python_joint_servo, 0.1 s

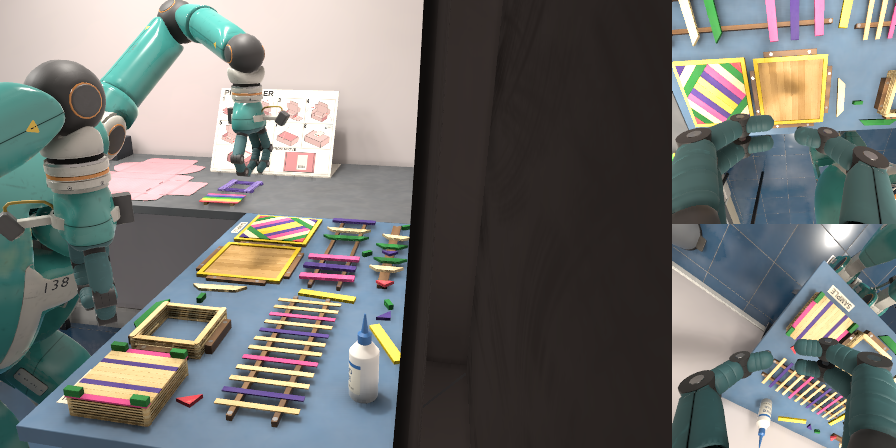R joints 82 87 -27 129 108 -107 -63, 379 -273 971, 1 0 -100, -63 78 -1, 20, tips 0 -19 129, 12 18 130, -12 18 130. L joints 9 133 30 122 -52 75 -51, 380 268 989, 0 0 -100, -15 -99 0, 20, tips 0 19 129, 12 -18 131, -12 -18 131. Torso joints 386. Base. Camera 719 -757 1272, -15 93 -34, 99 16 0
right.servo_j([1.429, 1.521, -0.473, 2.248, 1.891, -1.862, -1.093])
right.gripper.move(0.020)
right.move_thumb(0.000, -0.019, 0.129)
right.move_index(0.012, 0.018, 0.130)
right.move_middle(-0.012, 0.018, 0.130)
left.servo_j([0.156, 2.320, 0.530, 2.124, -0.912, 1.313, -0.892])
left.gripper.move(0.020)
left.move_thumb(0.000, 0.019, 0.129)
left.move_index(0.012, -0.018, 0.131)
left.move_middle(-0.012, -0.018, 0.131)
torso.move(0.386)
base.move(0.000, 0.000, 0.000)

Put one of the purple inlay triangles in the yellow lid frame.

right.servo_j([1.425, 1.524, -0.471, 2.250, 1.892, -1.859, -1.096])
left.servo_j([0.156, 2.322, 0.531, 2.125, -0.911, 1.312, -0.890])
left.move_thumb(0.000, 0.020, 0.129)
base.move(0.009, 0.034, 0.032)
